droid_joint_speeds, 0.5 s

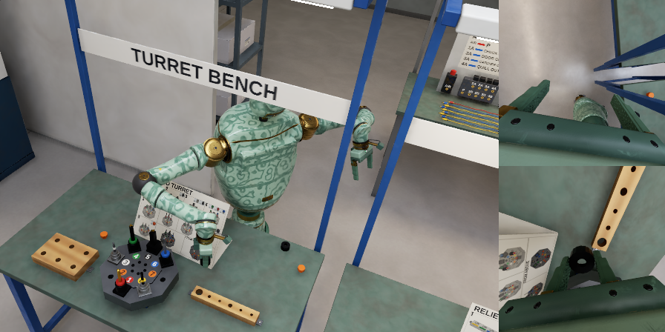R joints 60 86 -66 121 112 -99 -2, 345 -415 161, 0 -1 -100, 92 -39 0, 41. L joints 73 86 -45 139 133 -125 111, 338 367 330, 31 11 -94, 30 -95 -1, 110. Torso joints 400. Base. Camera 1318 -885 1511, -65 43 -63, 50 86 7

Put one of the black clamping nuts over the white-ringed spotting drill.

[0.01, 0.46, 0.04, -0.32, 0.28, 0.09, -1.48, 0.72, 0.00, 0.00, 0.00, 0.00, 0.00, 0.00, 0.00, 0.00, 0.000, 0.000, 0.000, 0.000]
